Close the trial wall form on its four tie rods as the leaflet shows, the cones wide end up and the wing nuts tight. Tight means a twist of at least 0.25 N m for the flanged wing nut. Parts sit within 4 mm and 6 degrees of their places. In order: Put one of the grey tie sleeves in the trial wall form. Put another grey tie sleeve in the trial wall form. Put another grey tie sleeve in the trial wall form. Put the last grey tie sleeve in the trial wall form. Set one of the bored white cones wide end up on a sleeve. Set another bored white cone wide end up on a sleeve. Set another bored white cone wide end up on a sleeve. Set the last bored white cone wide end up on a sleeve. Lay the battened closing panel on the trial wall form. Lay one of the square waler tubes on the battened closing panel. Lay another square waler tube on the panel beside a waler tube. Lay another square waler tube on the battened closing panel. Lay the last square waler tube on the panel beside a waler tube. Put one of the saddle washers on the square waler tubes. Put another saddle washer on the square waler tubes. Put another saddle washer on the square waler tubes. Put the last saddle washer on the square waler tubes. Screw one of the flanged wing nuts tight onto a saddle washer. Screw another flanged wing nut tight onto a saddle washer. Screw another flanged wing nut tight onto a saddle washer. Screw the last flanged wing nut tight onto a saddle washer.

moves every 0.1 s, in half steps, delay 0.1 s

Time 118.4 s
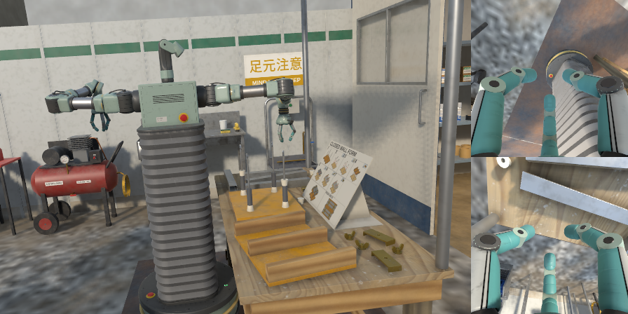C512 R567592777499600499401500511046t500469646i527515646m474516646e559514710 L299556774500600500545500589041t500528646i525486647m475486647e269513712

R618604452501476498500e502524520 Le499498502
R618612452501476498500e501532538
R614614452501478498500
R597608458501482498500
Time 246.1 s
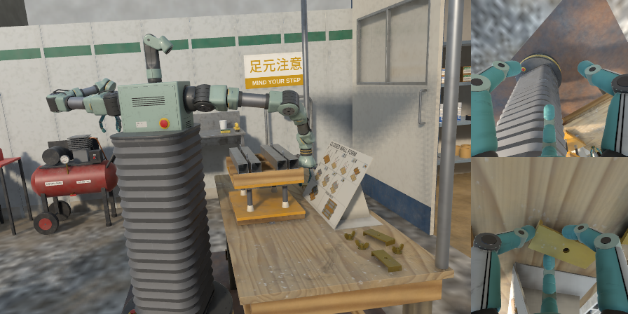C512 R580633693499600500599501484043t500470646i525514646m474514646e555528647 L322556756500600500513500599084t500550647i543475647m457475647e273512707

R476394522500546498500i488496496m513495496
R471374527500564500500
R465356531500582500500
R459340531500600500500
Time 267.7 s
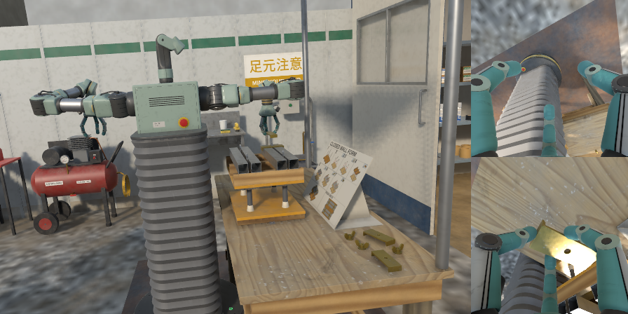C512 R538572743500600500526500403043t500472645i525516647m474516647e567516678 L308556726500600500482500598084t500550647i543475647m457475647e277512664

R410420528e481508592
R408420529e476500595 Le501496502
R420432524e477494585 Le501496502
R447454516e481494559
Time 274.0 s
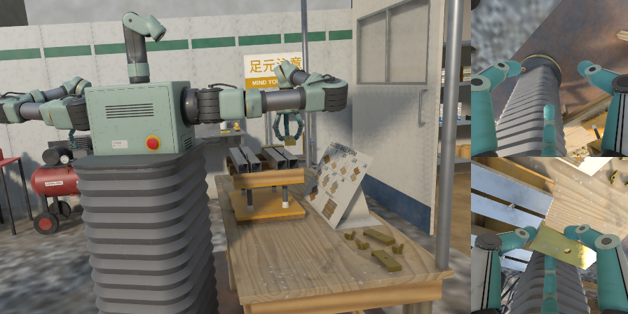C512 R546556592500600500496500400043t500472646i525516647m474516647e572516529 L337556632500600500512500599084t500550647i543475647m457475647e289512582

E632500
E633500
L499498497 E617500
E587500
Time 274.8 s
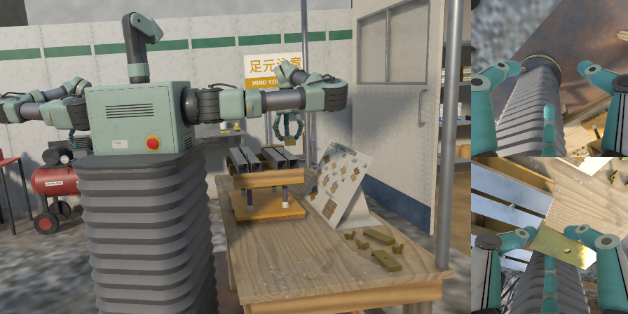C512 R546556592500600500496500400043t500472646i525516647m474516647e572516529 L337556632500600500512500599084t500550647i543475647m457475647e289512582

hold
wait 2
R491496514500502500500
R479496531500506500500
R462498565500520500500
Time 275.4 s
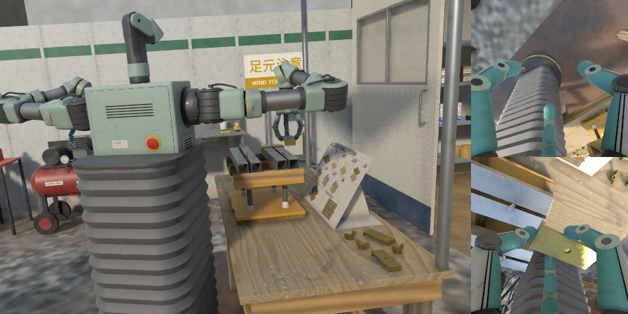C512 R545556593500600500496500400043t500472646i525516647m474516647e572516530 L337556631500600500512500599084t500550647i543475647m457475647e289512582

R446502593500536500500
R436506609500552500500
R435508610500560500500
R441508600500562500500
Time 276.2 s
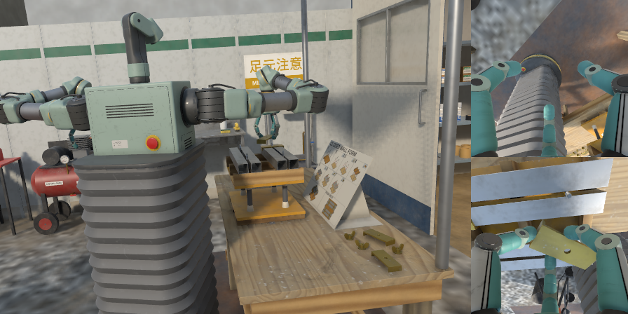C512 R529559621500600500447500415043t500472646i525516647m474516647e565520562 L337556632500600500512500599084t500550647i543475647m457475647e289512582

R462506565502550499500e463504570
R465506557502544499500e465500563
R467506553500542500500e465500557
R468506555501544502500e464502556
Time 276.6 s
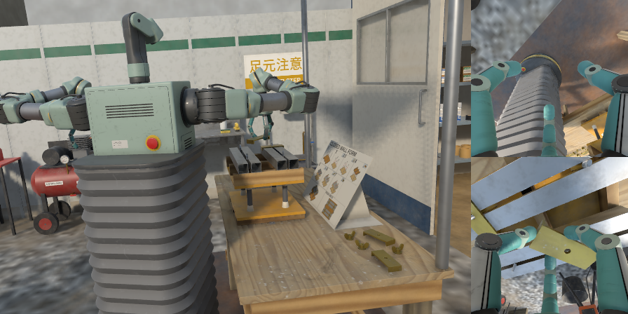C512 R523560632500600500427500432043t500472646i525516647m474516647e559520573 L337556632500600500512500599084t500550647i543475647m457475647e289512581

R465506560501548502500e458504561
R457510575501556502500e445498574
R447514591500562500500e431500585
R438516608500566500500e413496598
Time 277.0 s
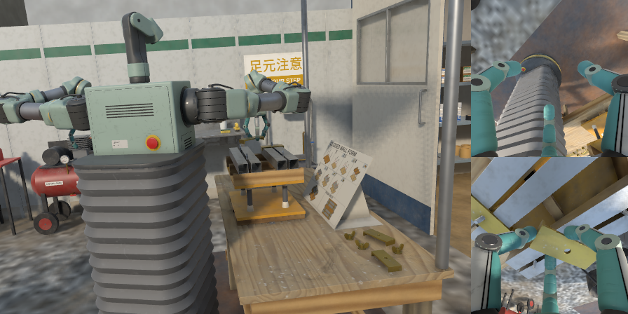C512 R518562642500600500411500454043t500472646i525516647m474516647e553520581 L337556631500600500512500599084t500550647i543475647m457475647e289512581

R434518613502564499500e403496598
R444518597502550499500
R458516571503534500500
R478510538
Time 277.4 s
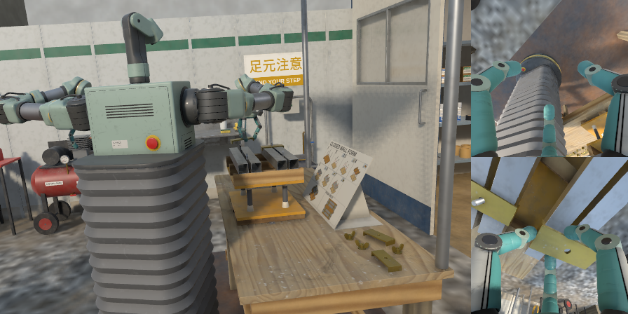C512 R508565659501600500401501484043t500472646i525516647m474516647e540520595 L337556632500600500512500599084t500550647i543475647m457475647e289512581

hold
hold
hold
R500496497500500500500
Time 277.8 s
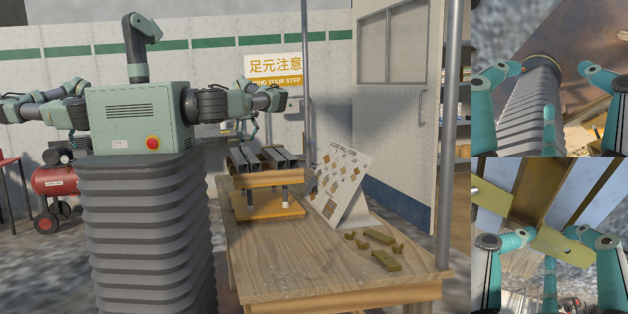C512 R506567663500600501401500489043t500472646i525516647m474516647e536521599 L337556632500600500512500599084t500550647i543475647m457475647e289512581

hold
R500498497
R504510499498500504500
R506522500499500508500
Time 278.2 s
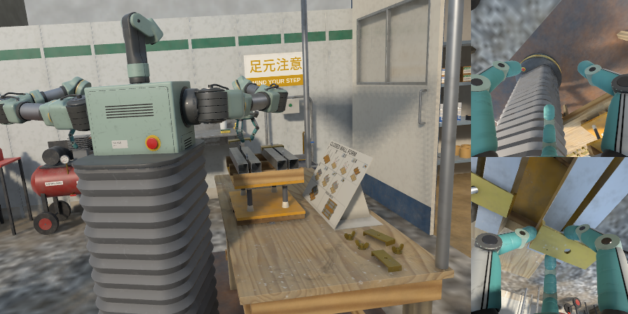C512 R506567663501600501401501489043t500472646i525516647m474516647e535520599 L337556632500600500512500599084t500550647i543475647m457475647e289512581

R508530501
R507530502501500507500
R504524499
R503518497500500503500
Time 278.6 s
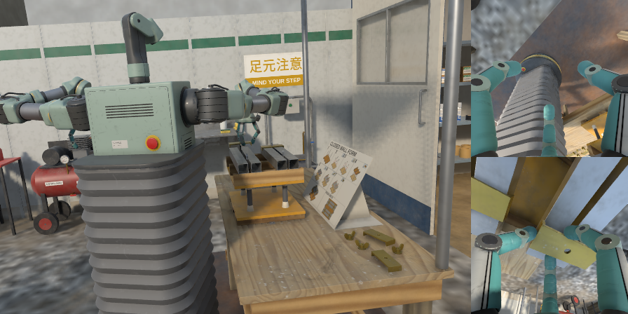C512 R507571663497600500401497489043t500472646i525516647m474516647e536524599 L337556632500600500512500599084t500550647i543475647m457475647e289512581

hold
hold
hold
hold
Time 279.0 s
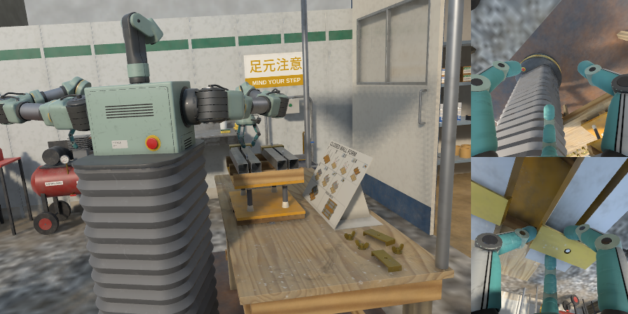C512 R507573663496600500401496489043t500472646i525516647m474517647e536525599 L337556632500600500512500599084t500550647i543475647m457475647e289512581

hold
hold
hold
R503496497
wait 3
R505504496
R505510496t500503499i490498497m510497497
R505512496t500501500i497499499m503499499
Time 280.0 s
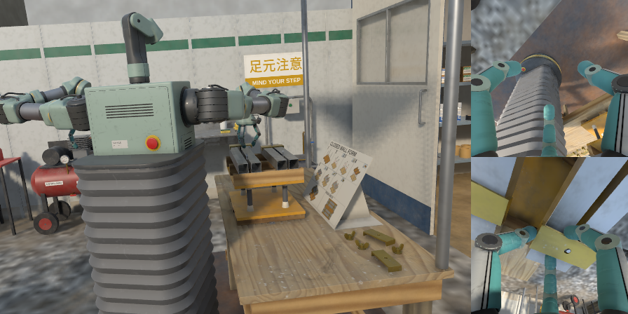C512 R507574663496600500401496489043t500472646i525516647m474517647e536525599 L337556632500600500512500599084t500550647i543475647m457475647e289512581

Rt500499500i501500500m499500500
R503500497t500497500i502501500m498501500
Rt500496500i502501500m498502500
Rt500491501i507504500m493504500
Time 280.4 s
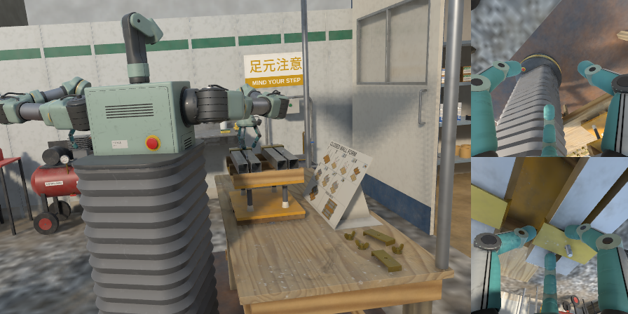C512 R507575663496600500401496489047t500470646i527517647m473517647e536527598 L337556632500600500512500599084t500550647i543475647m457475647e289512581

Ri506503500m494502500
Rt500494501
Rt500497500
hold
hold
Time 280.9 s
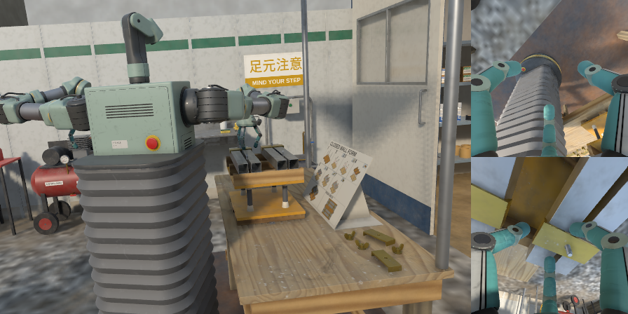C512 R507575663496600500401496489062t500461647i533520647m467520647e536527598 L337556632500600500512500599084t500550647i543475647m457475647e289512581

R499498496
R497498497
R490498495
R486498496
R482498495
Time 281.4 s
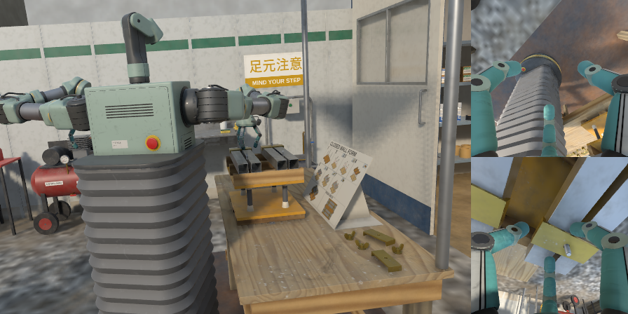C512 R506575663496600500401496489062t500461647i533520647m467520647e536527598 L337556632500600500512500599084t500550647i543475647m457475647e289512581

R482498495
hold
hold
hold
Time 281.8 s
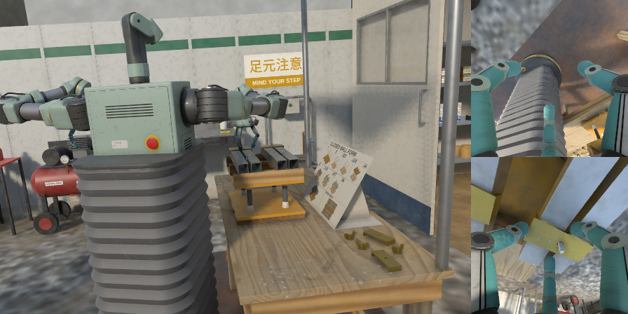C512 R504575663496600500401496489062t500461647i533520647m467520647e535527599 L337556632500600500512500599084t500550647i543475647m457475647e289512581

hold
R506484498
R511470498
R518452500
R523442499
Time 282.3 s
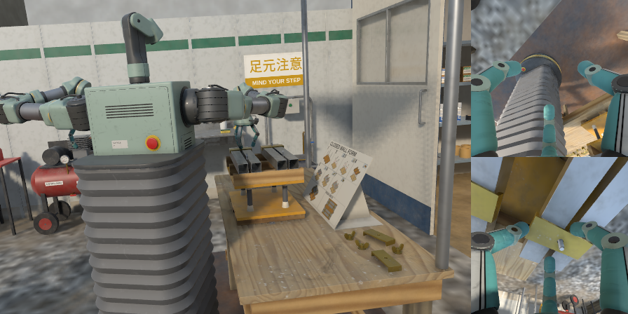C512 R504573663496600500401496489062t500461647i533520647m467520647e535526599 L337556632500600500512500599084t500550647i543475647m457475647e289512581

R517442498500500497500
R511446498500500494500
R505450496499500493500
R502454496499500493500
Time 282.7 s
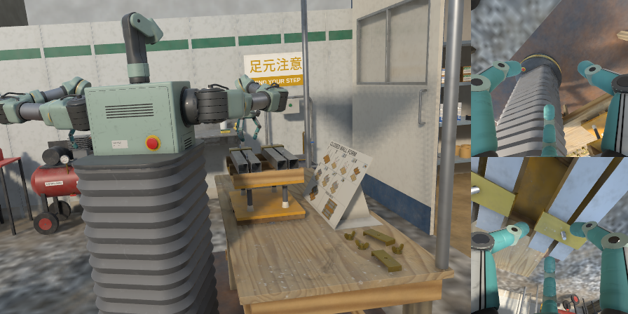C512 R507565663498600500401498489062t500461647i533520647m467520647e536520599 L337556632500600500512500599084t500550647i543475647m457475647e289512581

R500466497
R500480497
hold
hold
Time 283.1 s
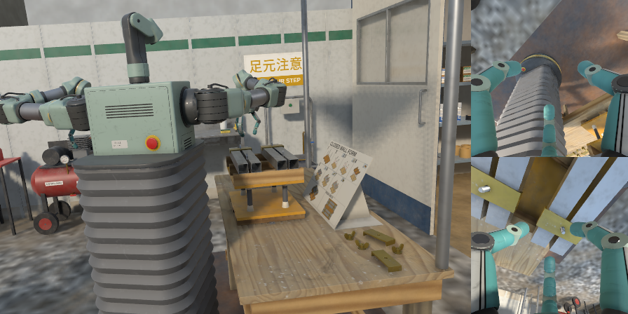C512 R507560663500600500401500489062t500461647i533520647m467520647e535515600 L337556632500600500512500599084t500550647i543475647m457475647e289512581

hold
hold
Re495488504
Re499474498
Re499460498
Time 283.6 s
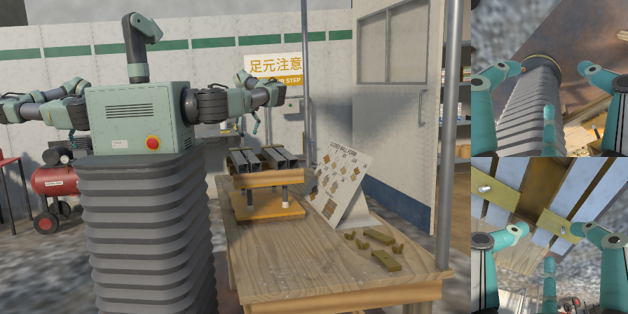C512 R507560663500600499401500489062t500461647i533520647m467520647e534515600 L337556632500600500512500599084t500550647i543475647m457475647e289512581

Re499454496
Re498450494
Re493448498
Re490448498
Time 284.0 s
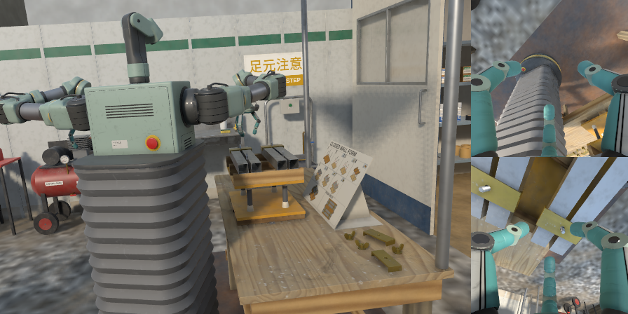C512 R507560663500600500401500489062t500461647i533520647m467520647e535508599 L337556632500600500512500599084t500550647i543475647m457475647e289512581

Re487446498
Re486452499
hold
hold
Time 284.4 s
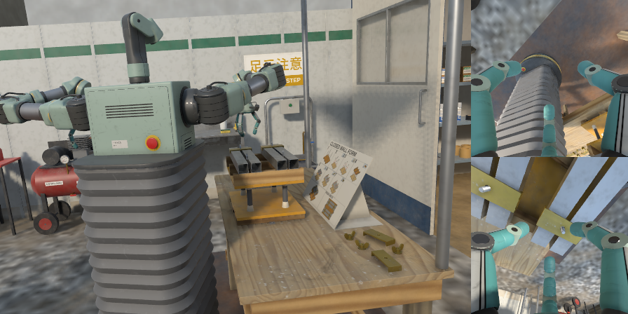C512 R507560663500600500401500489062t500461647i533520647m467520647e534500598 L337556632500600500512500599084t500550647i543475647m457475647e289512581

hold
hold
hold
R511496482t500496500i504501500m496502500
R521496463500502500500
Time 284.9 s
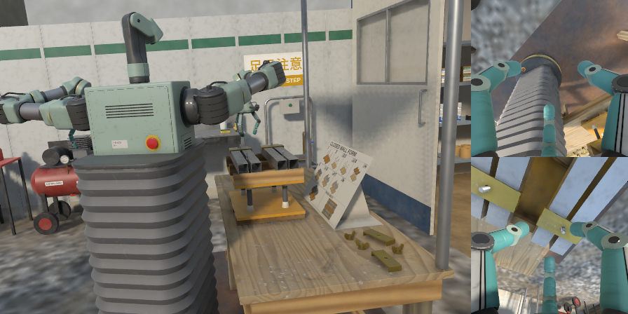C512 R507560663500600500401500489062t500461647i533520647m466520647e534497598 L337556632500600500512500599084t500550647i543475647m457475647e289512581

R542496429500508500500
R559496398500514500500
R575498373500518500500
R580498364500522500500
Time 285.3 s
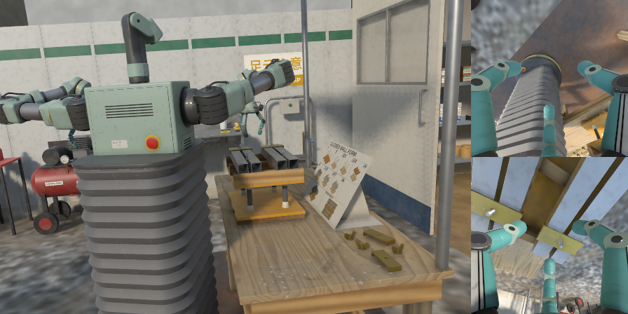C512 R513560653500600500400500493069t500457646i537521647m463522647e541497591 L337556632500600500512500599084t500550647i543475647m457475647e289512581

R575502370500524500500
R566504381498524501500
R564506385500524500500
R566508381498526501500
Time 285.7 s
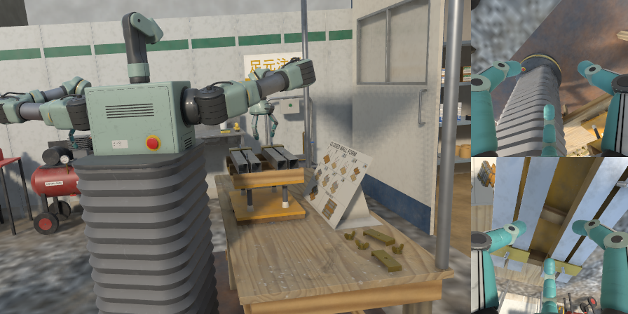C512 R524560634500600500400500506070t500457646i537521647m463522647e556498573 L337556631500600500512500599084t500550647i543475647m457475647e289512581

R572510373500530500500
R574512372500532500500
R567514383500530500500
R558514396498526501500
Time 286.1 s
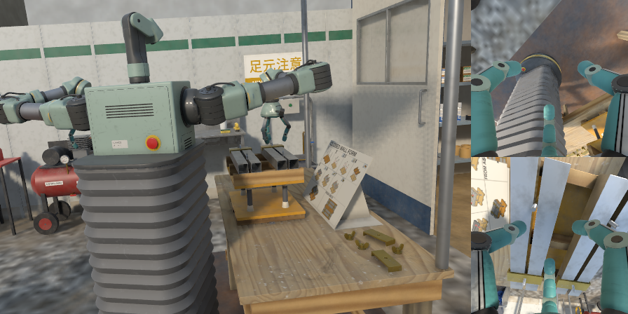C512 R535562615500600500402500521070t500457646i537521647m463522647e566502554 L337556632500600500512500599084t500550647i543475647m457475647e289512581

R552514407498524501500
R550516408497524500500
R561520394499528498500
R572526376500534500500
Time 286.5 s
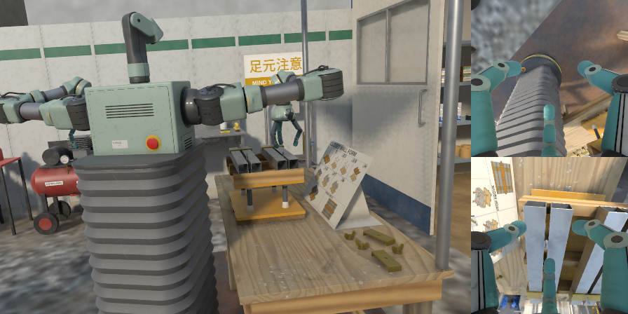C512 R544564600500600500406500534070t500457646i537521647m463522647e571508537 L337556632500600500512500599084t500550647i543475647m457475647e289512582

R580534358500540500500
R584540350500544500500
R584546350500544500500e469584343
R582548357499544498500e459582353
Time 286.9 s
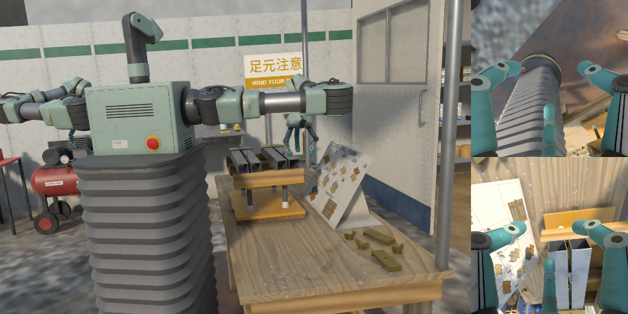C512 R556570579500600501415500553070t500457646i537521647m463522647e571518513 L337556631500600500512500599084t500550647i543475647m457475647e289512582

R575548368499540498500
R569548378499538498500
R569554376497538500500
R573562367500540500500e436544394
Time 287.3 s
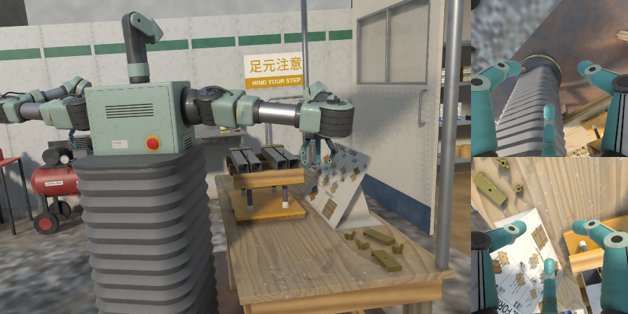C512 R568578559500600501429500570070t500457646i537521647m463522647e564530491 L337556632500600500512500599084t500550647i543475647m457475647e290512582

R577572361500542500500e432546400
R579578359500542500500e432548413
R577586361499540498500
R577592363499540498500
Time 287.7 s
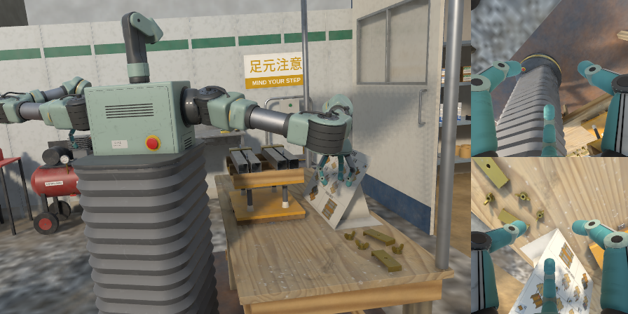C512 R580589538499600501446499584070t500457646i537521647m463522647e554537475 L337556631500600500512500599084t500550647i543475647m457475647e290512582

R573600367499538498500e449528451
R572604373499538498500e458528465
R568612377499534498500e470524478
R566616381499532498500e476536491
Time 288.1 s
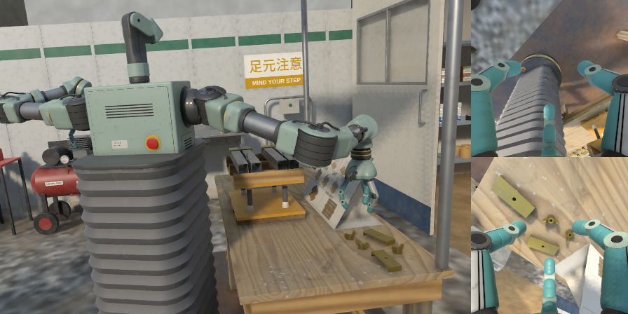C512 R592604518499600500465500594070t500457646i537521647m463522647e545542467 L337556632500600500512500599084t500550647i543475647m457475647e290512582

R561618391499528498500e483544505
R555612402499524498500
R540594425500518497500
R528568447500512497500
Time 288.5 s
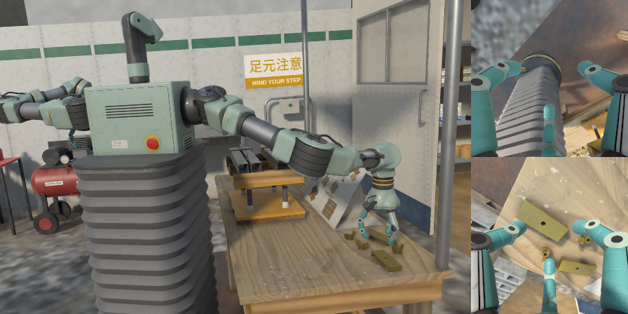C512 R602623501499600500479500598070t500457646i537521647m463522647e543549467 L337556631500600500512500599084t500550647i543475647m457475647e290512582

R515540468
hold
R502504493500502500500
hold
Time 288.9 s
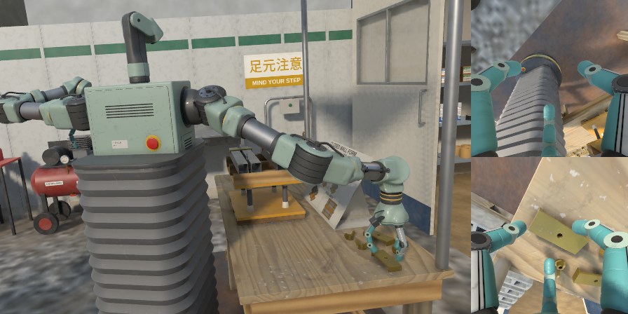C512 R605630496500600500483500599070t500457646i537521647m463522647e542553469 L337556632500600500512500599084t500550647i543475647m457475647e290512582

hold
R499498498
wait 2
R497498500
hold
R497498500
hold
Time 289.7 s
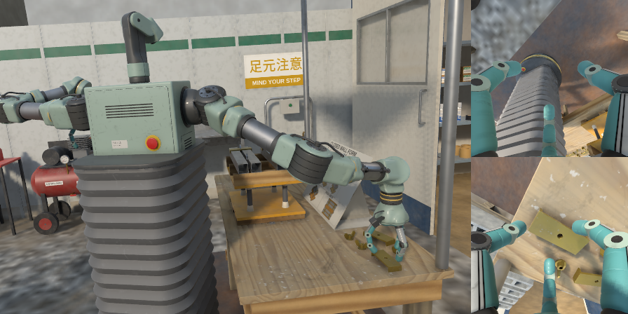C512 R605630496500600500483500599070t500457646i537521647m463522647e542553469 L337556632500600500512500599084t500550647i543475647m457475647e290512582

hold
R497514500500504500500
R497532500500506500500
R497548500500506500500
R499550498500504500500t500504500i496498500m504498500
